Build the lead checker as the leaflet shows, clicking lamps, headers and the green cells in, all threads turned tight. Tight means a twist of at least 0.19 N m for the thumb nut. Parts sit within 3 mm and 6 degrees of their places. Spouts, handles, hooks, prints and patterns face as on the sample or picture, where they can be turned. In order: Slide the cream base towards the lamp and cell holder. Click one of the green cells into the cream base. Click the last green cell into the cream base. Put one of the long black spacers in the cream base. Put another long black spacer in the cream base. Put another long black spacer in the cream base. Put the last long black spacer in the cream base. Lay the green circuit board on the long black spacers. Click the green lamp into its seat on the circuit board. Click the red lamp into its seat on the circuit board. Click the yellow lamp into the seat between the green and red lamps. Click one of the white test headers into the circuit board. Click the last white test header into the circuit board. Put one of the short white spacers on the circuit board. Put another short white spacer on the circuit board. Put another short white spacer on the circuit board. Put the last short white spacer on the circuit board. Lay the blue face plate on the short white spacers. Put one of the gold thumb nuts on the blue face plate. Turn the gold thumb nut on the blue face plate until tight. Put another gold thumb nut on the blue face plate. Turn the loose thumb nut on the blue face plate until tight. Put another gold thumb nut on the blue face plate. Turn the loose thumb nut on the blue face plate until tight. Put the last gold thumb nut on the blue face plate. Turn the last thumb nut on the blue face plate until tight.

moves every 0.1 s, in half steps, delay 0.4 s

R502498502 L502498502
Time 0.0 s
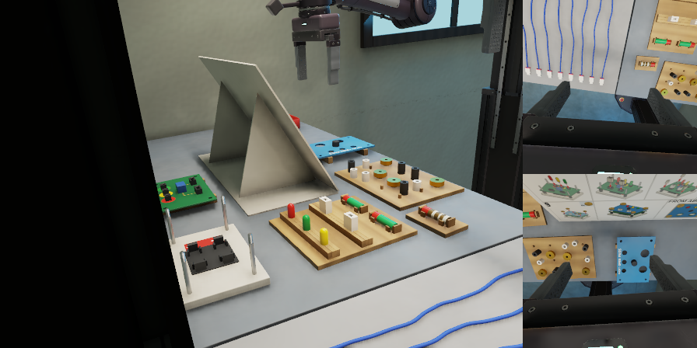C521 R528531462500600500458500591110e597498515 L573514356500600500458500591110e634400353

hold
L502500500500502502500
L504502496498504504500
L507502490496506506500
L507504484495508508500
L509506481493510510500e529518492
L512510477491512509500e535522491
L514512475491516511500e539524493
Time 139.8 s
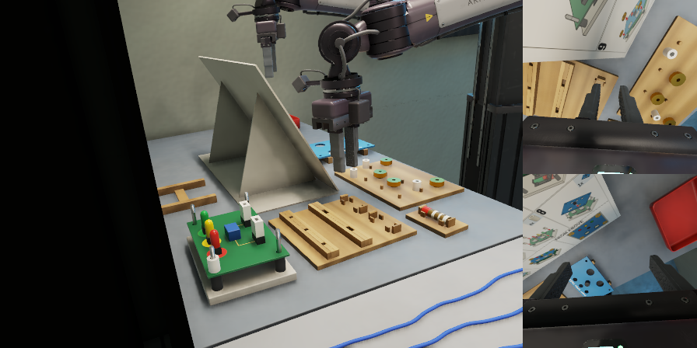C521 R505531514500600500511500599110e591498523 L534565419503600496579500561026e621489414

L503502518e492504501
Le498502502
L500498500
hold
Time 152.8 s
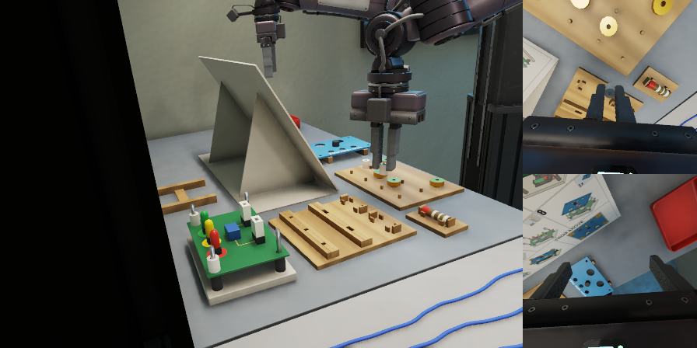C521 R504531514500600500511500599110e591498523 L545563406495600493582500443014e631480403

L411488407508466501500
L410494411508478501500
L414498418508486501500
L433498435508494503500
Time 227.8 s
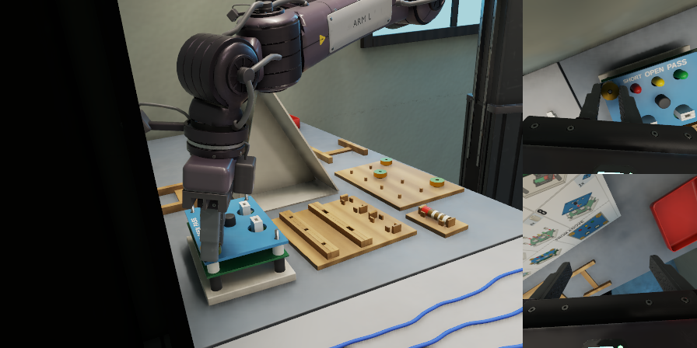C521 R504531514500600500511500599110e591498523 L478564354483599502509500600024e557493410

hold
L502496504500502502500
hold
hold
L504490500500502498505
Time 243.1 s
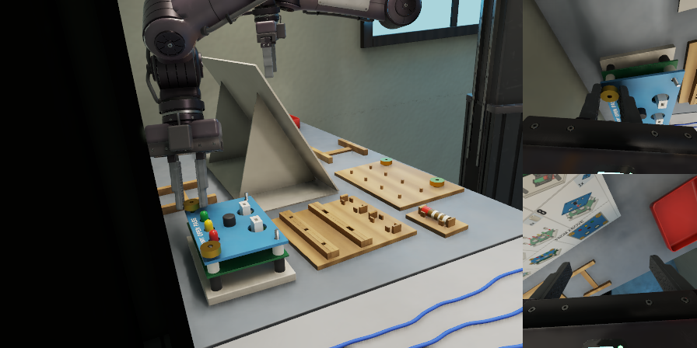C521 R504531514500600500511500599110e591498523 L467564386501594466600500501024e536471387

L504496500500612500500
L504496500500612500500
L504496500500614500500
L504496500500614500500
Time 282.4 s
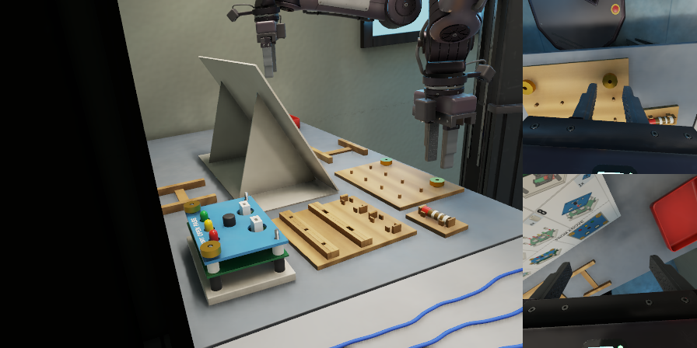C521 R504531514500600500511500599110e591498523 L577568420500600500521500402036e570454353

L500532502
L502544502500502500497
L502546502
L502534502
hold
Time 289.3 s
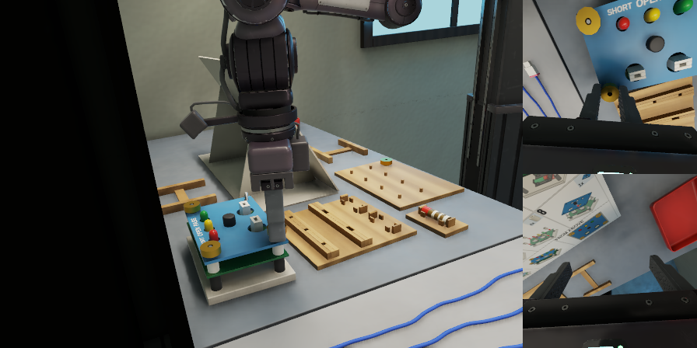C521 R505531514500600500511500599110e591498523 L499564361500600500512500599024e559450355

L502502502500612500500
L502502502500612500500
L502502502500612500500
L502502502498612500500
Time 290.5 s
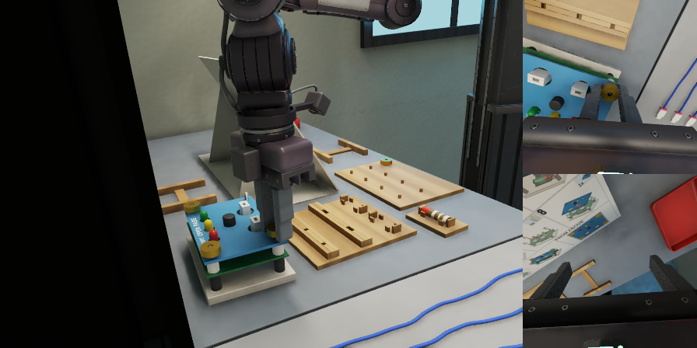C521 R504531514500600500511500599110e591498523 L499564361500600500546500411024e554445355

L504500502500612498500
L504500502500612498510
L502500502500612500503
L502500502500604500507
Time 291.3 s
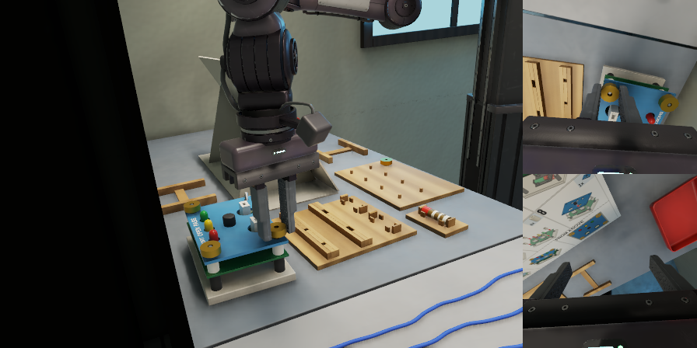C521 R504531514500600500511500599110e591498523 L499564361500600500406500465024e551441355

L504498502500386500500
L502498502500382500500
L502498500498382500500e498506504
L502498502498382500500
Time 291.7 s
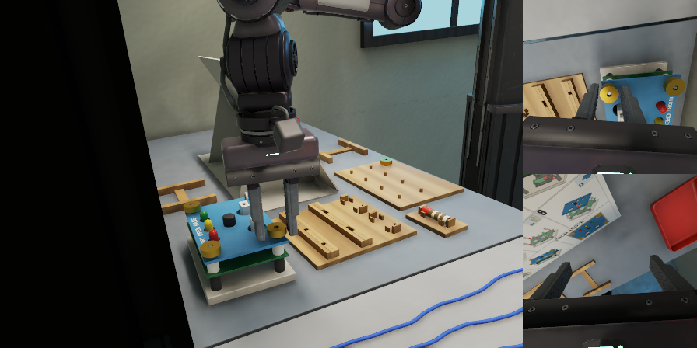C521 R504531514500600500511500599110e591498523 L499565361500600500403500477031e551441355

L500496502500382502500
L504498502500382502500
L504498500500384502500
L502498502500384500500
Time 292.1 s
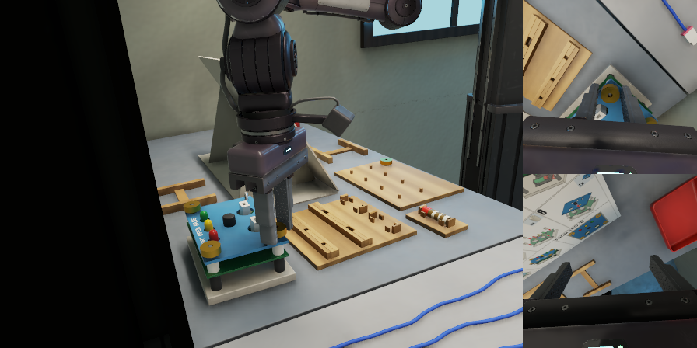C521 R504531514500600500511500599110e591498523 L499565361501600500456500410031e552443355

L502498502500382500500
L502498502500382500500
L502498500500382500500
L502498502498382500500
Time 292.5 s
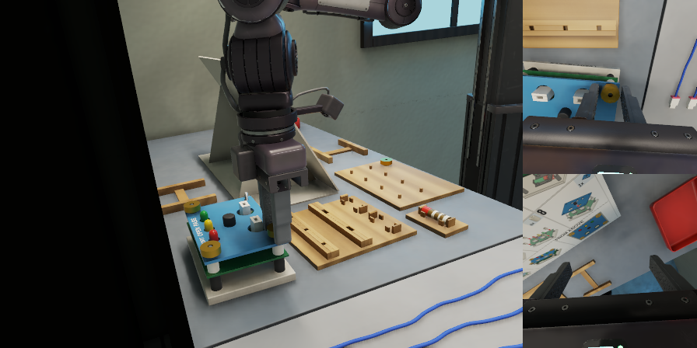C521 R504531514500600500511500599110e591498523 L499565361500600500543500410031e554444355

L502498502498382500500e498506504
L504498502500382502500
L502496502500384502500
L504498502500384500500
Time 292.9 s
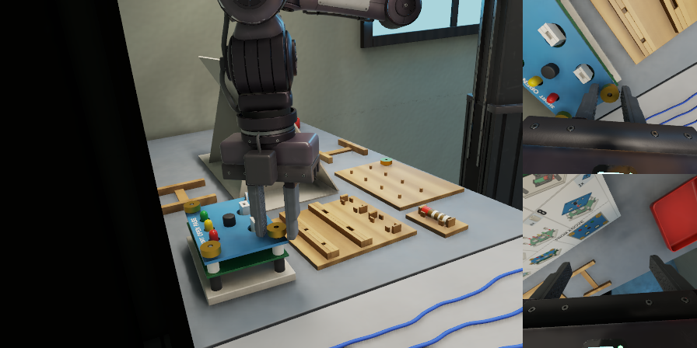C521 R504531514500600500511500599110e591498523 L499565361500600500599500488031e556447355

L502498502500382500500
L502498502500382500500
L502498502500382500500
L502498502500384502500
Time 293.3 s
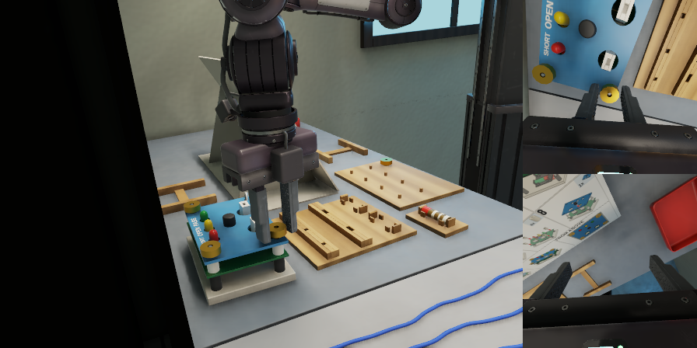C521 R504531514500600500511500599110e591498523 L499565361500600500579500562031e557448355

L504498500500384502500
L504498500500382500481e502510504
L502498502500382500500
L500498502500390502469
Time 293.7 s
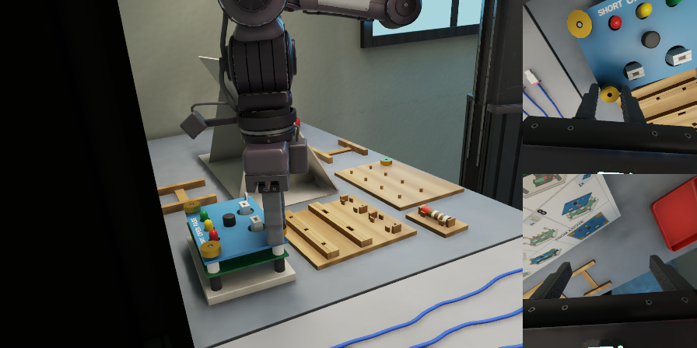C521 R504531514500600500511500599110e591498523 L499565361500600500501500600031e559451355

L504498502500432500500
L502496502500478500500
hold
hold
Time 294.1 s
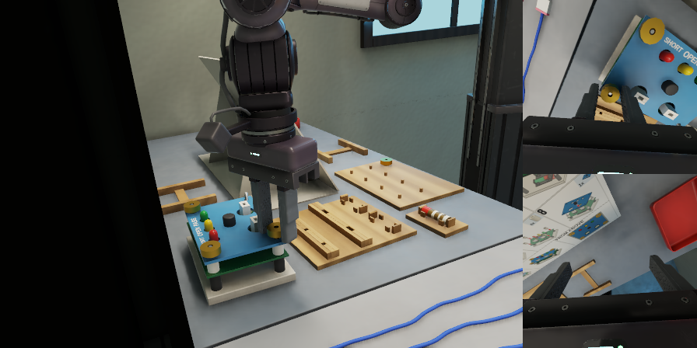C521 R505531514500600500511500599110e591498523 L499565361500600500423500563031e560453355

hold
hold
L502496502500550500500
L502496502500598500500
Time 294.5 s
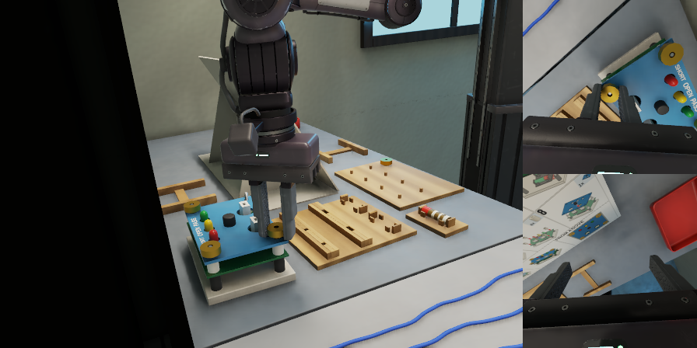C521 R504531514500600500511500599110e591498523 L499565361500600500407500537023e561454356

L502496502500616500500
L502496502500618500500
L502496502500618500500
L502496502500616500500
L502496502500618500500e484490501
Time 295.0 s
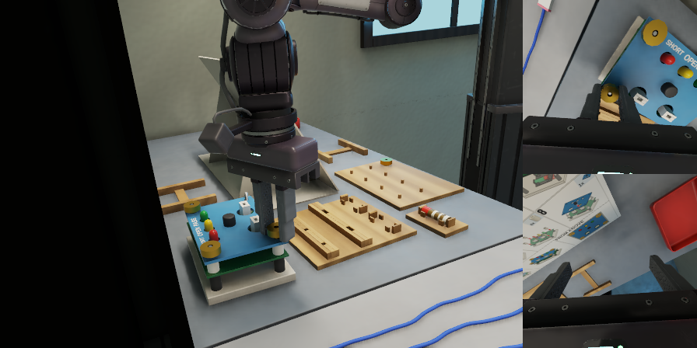C521 R504531514500600500511500599110e591498523 L499565361500600500435500576023e560453355

L502496502500618500500
L502496502500618500500
L502496502500618500500
L502496502500618500500
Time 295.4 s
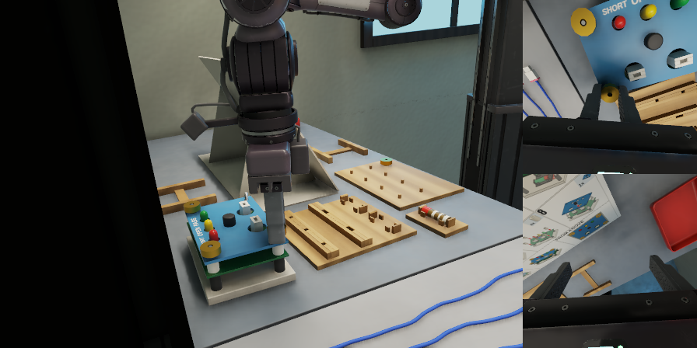C521 R504531514500600500511500599110e591498523 L499565361500600500518500598023e559451355

L502496504498618500500
L502496504498616500500
L502496504500616500500
L502496504500618500500
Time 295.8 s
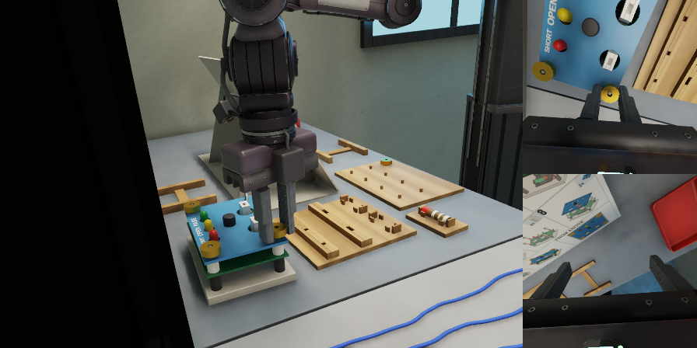C521 R504531514500600500511500599110e591498523 L499565361500600500588500547023e557448355

L502496502500618500500e484490503
L504496502500618498500
L504496502498618498500
L504496502498618500500
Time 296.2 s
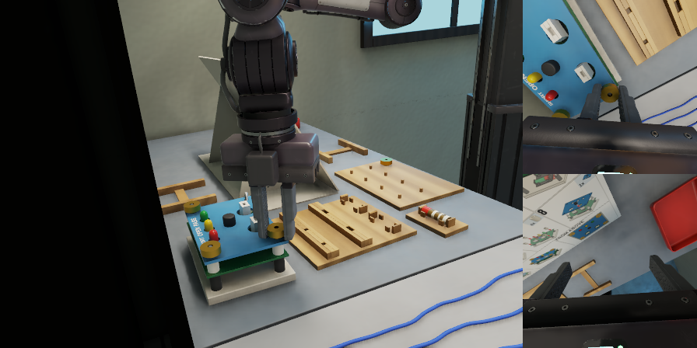C521 R504531514500600500511500599110e591498523 L499565361500600500592500460023e556446355

L504496502500618500500
L504496502500618500500
L504496502500618500500
L504496502500618500500
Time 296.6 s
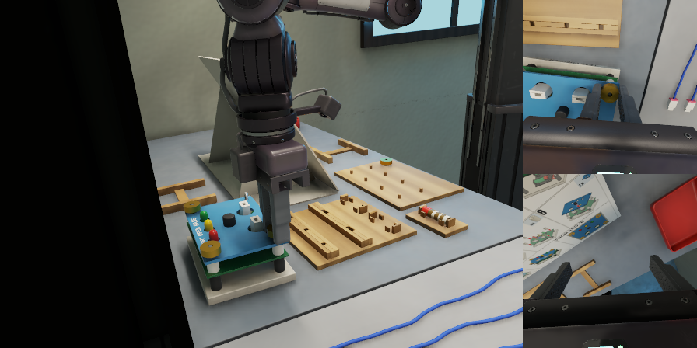C521 R504532514500600500511500599110e591498523 L499565361500600500526500403023e554444355

L504496502500616500510
L502496502498616500504
L502496502498610500508e484490505
L502496502500568500500
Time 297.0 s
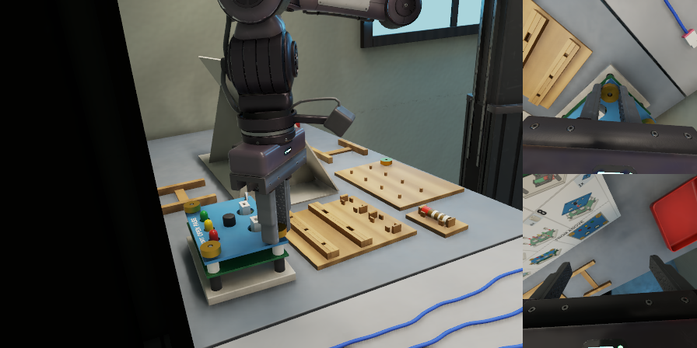C521 R504531514500600500511500599110e591498523 L499565361500600500441500420023e553443355

L502496502500524500500
L504496500
L504498500500490500500
L502498500500448500500
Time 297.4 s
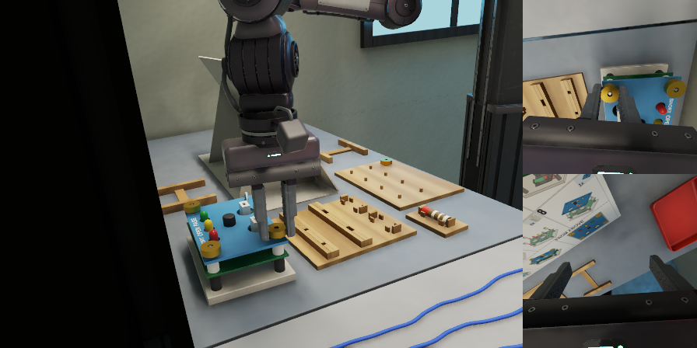C521 R505532514500600500511500599110e591498523 L499565361499600500400499491031e550440355

L502498500500406500500
L502498502500386500500
L504498502500384500500
L502498502500382500500
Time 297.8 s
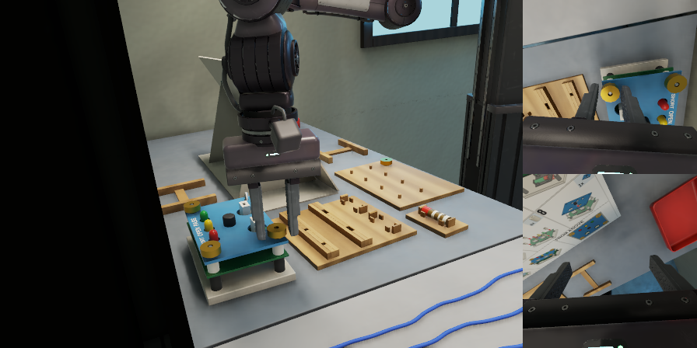C521 R504531514500600500511500599110e591498523 L499565361500600500401500485031e551440355

L502498500498382500500
L502498502500382500500
L502498502500382502500
L504498500498382500500
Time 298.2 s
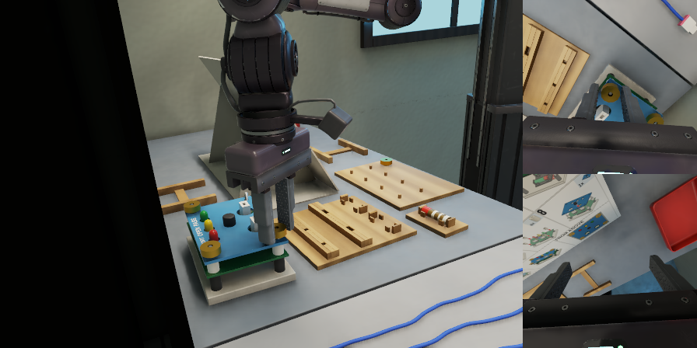C521 R504531514500600500511500599110e591498523 L499565361500600500446500416031e552442355

L504496502500384500500
L502496502500384502500e500506502
L502498500500382500500
L500498502500382500500
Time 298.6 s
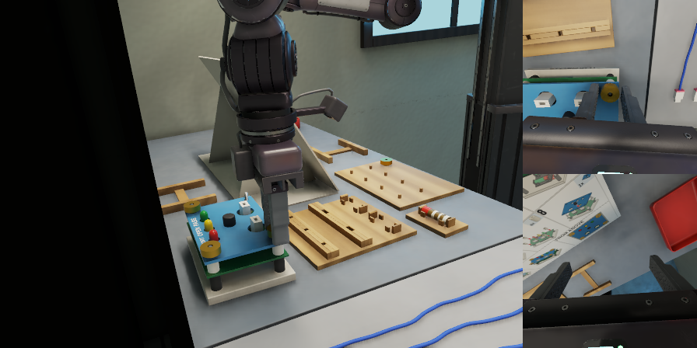C521 R504531514500600500511500599110e591498523 L499565361500600500533500406031e554444355

L504498502500384500500
L502498502500384502500
L502498502498382500500
L502498502500382500500
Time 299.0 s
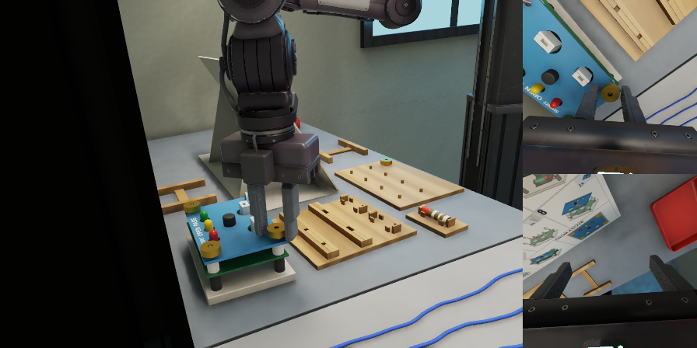C521 R504531514500600500511500599110e591498523 L499565361500600500594500467031e555446355

L502498502500382502500
L504498502500382500500e502506502
L504498504500384500500
L502496502500384500500
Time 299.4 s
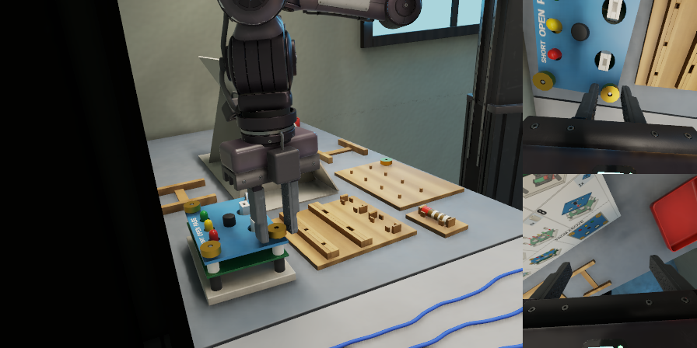C521 R505531514500600500511500599110e591498523 L499565361500600500585500552031e557448355

L502498502500382500500
L502498500500382502500
L504498500500382502481
L502498502500382500500
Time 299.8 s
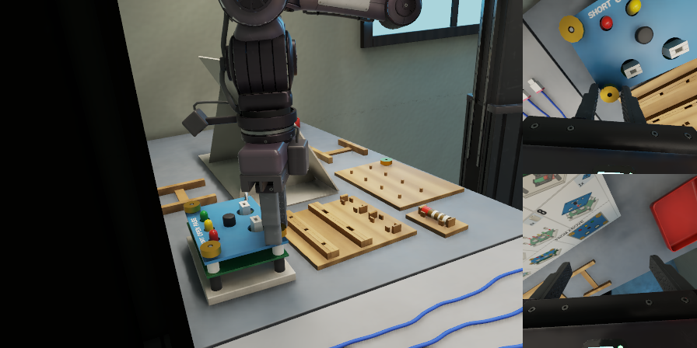C521 R504531514500600500511500599110e591498523 L499565361500600500512500599031e558450355

L502498502500392500469
L502498502500432500500
hold
hold
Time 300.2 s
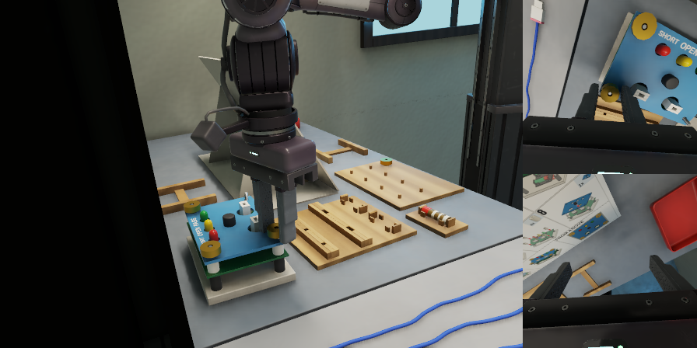C521 R504531514500600500511500599110e591498523 L499565361500600500430500571031e560452355

hold
hold
L502498502500550500500e490490499
L502498502500600500500
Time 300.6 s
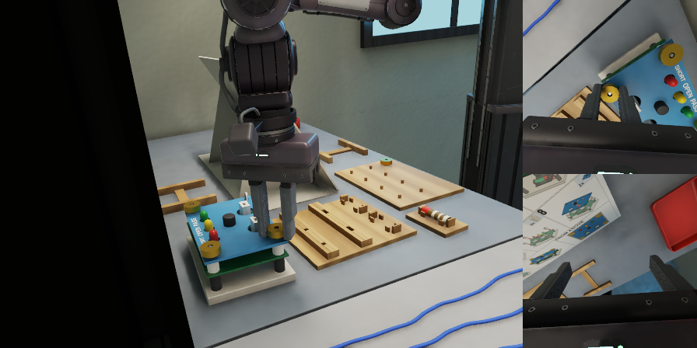C521 R504531514500600500511500599110e591498523 L499565361500600500407500537023e561454356

L502498502500616500500
L502498502500616500500
L502498502500618500500
L502498502500618500500
L502498502500618500500
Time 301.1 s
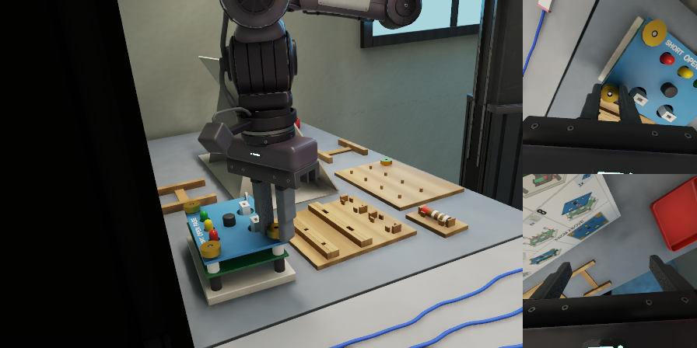C521 R504531514500600500511500599110e591498523 L499565361500600500435500576023e560452355

L502496502500618500500
L502496502500616500500
L502496502500618500500
L502496502498618500500e484490503
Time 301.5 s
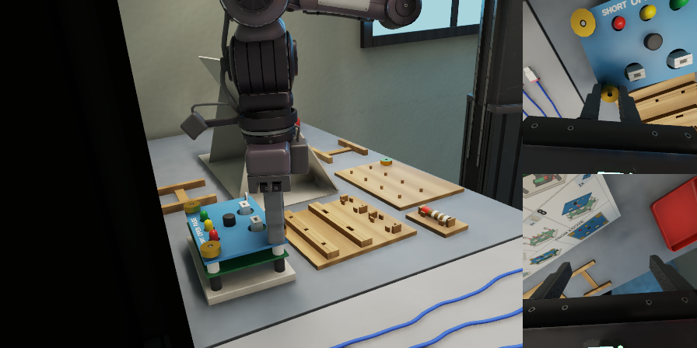C521 R504531514500600500511500599110e591498523 L499565361500600500519500598023e559450355

L502496502498616500500
L502496502500618500500
L502496502500618500500
L502496502500618500500
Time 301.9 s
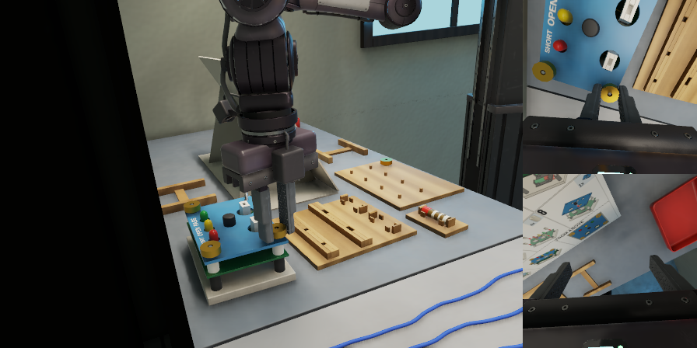C521 R504531514500600500511500599110e591498523 L499565361500600500589500547023e557448354

L502496502498618500500
L502496502498618500500
L502496502500616498500
L502496502500618498500
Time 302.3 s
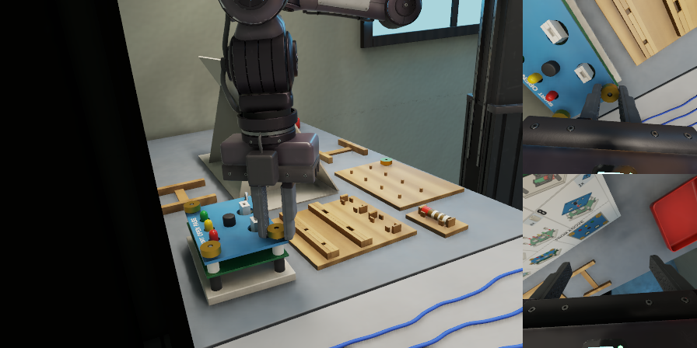C521 R504531514500600500511500599110e591498523 L499565361500600500592500460023e556446355

L502496502500618500500
L502496502500618500500e486488503
L502496502500618500500
L502496502500618500500
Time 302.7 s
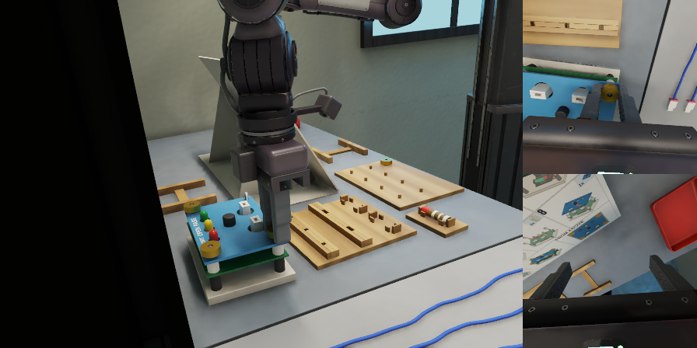C521 R504531514500600500511500599110e591498523 L499565361500600500526500404023e554445355

L502496502500618500510
L502496502500616500504
L502496502500608500508
L502496502500568500500
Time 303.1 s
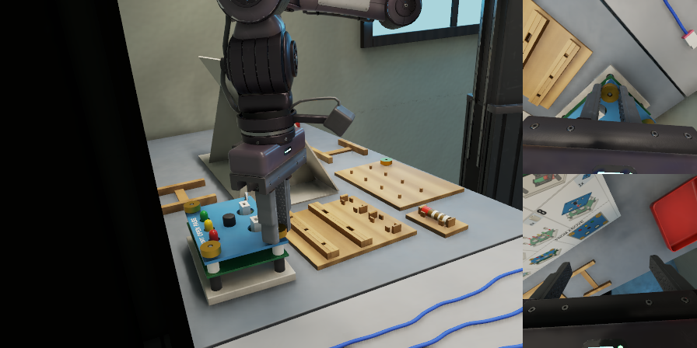C521 R504531514500600500511500599110e591498523 L499565361500600500441500420023e552442355

L504498502500516500500
L504498500500454500500
L504498500500406500500
L504498500500386500500
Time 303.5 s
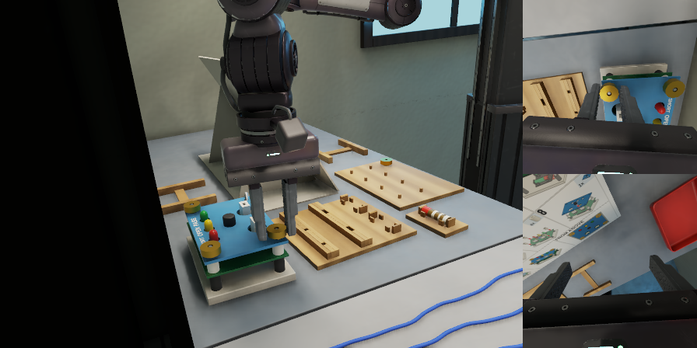C521 R504531514500600500511500599110e591498523 L499565361500600500401500488027e551441355

L504498502500382500500
L502498502500382500500
L502498502498382500500e496506504
L502498502498382500500
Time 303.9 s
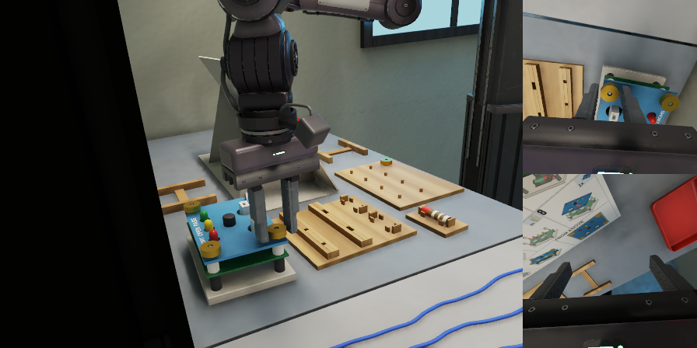C521 R504531514500600500511500599110e591498523 L499565361500600500415500448031e552441355

L502498502500382502500
L504498500500382502500
L502496500500384500500
L502498502500384500500
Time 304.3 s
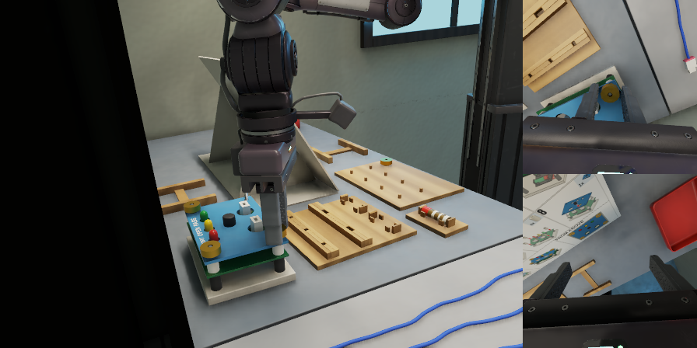C521 R504531514500600500511500599110e591498523 L499565361500600499488500401031e553443355

L502498502500382500500
L504498502500382500500
L502498502498382502500
L502498502498382502500
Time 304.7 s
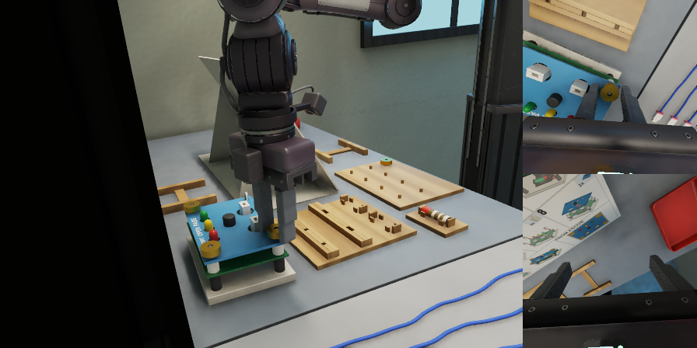C521 R505531514500600500511500599110e591498523 L499565361500600500570500429031e554445355

L502498502500384500500
L502498500502384500500
L502498502500382502500e500506502
L504498502500382500500
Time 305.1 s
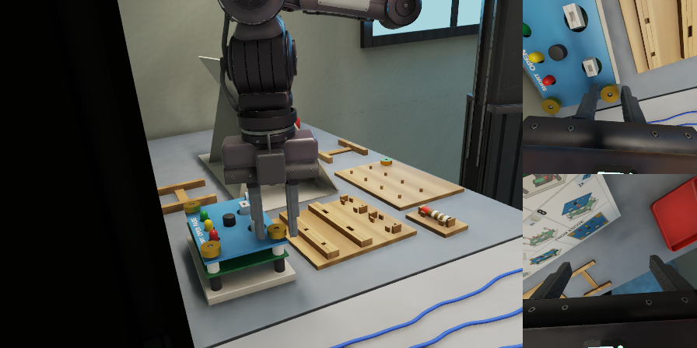C521 R504531514500600500511500599110e591498523 L499565361500600499599500511031e556447355

L502496502500382500500
L502498502500382500500
L502498502500384502500
L502498502500384502500
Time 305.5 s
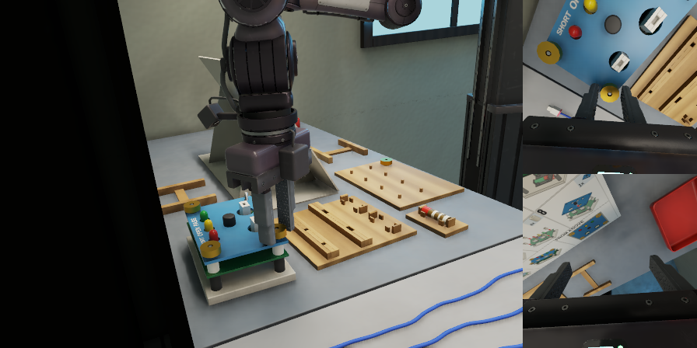C521 R504531514500600500511500599110e591498523 L499565361500600500554500584031e557449355

L504498502500382500481
L504498502500382500500
L502498500500392500469
L502498502500432500500e498504504
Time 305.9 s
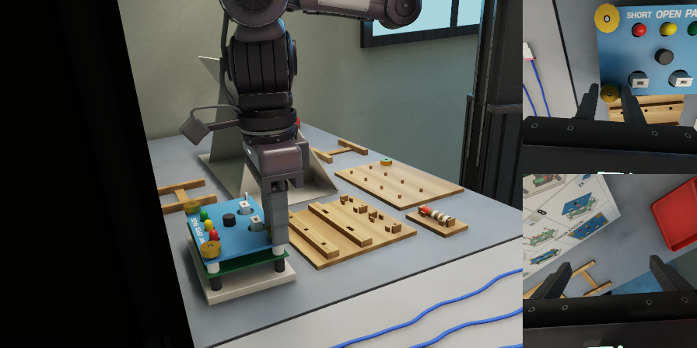C521 R504531514500600500511500599110e591498523 L499565361500600500468500595031e559451355

hold
hold
hold
L502498502500550500500
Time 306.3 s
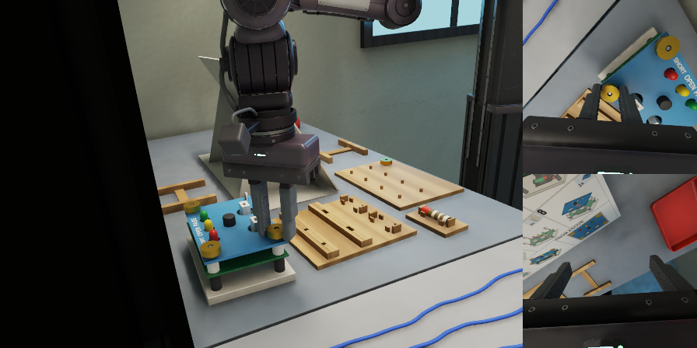C521 R504531514500600500511500599110e591498523 L499565361500600500409500541025e561454355

L502498502500600500500
L502498502500616500500
L502498502500616500500
L502498502500618500500
